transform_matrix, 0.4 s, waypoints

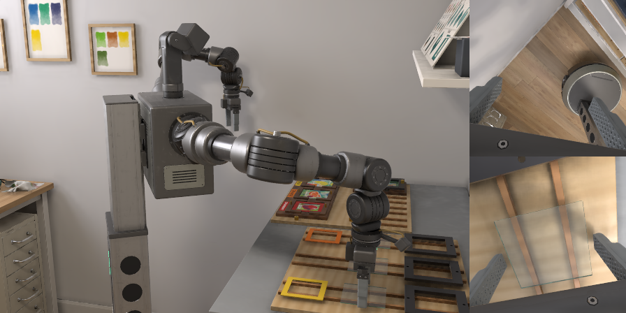R 384 -625 34, 0 0 -100, -53 -85 0, 110. L 377 514 231, 0 0 -100, 0 -100 0, 110. Base. Camera -221 -1693 650, 26 94 -23, 96 -27 -1
right matrix: 0.846 -0.533 0.002 0.384 -0.533 -0.846 0.000 -0.625 0.002 -0.001 -1.000 0.034; gripper: 0.110
left matrix: 1.000 0.000 0.000 0.377 0.000 -1.000 0.000 0.514 0.000 0.000 -1.000 0.231; gripper: 0.110
base: 0.000 0.000 0.000

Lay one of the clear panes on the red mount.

right matrix: 0.845 -0.534 0.002 0.384 -0.534 -0.845 -0.001 -0.625 0.002 0.000 -1.000 0.032; gripper: 0.096
left matrix: 1.000 0.000 0.000 0.377 0.000 -1.000 0.000 0.515 0.000 0.000 -1.000 0.231
